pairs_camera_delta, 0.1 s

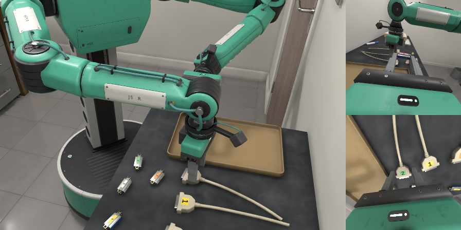R 59 131 764, -1 80 60, -41 55 -73, 48. L 58 -39 846, -26 58 -78, -97 -17 20, 37. Camera 609, 2 -80 -60

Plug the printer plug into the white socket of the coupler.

R: position x=+0 y=+3 z=+4 rotation rx=+0.0 ry=+0.1 rz=+0.1 | L: position x=+0 y=+0 z=+0 grip=-37
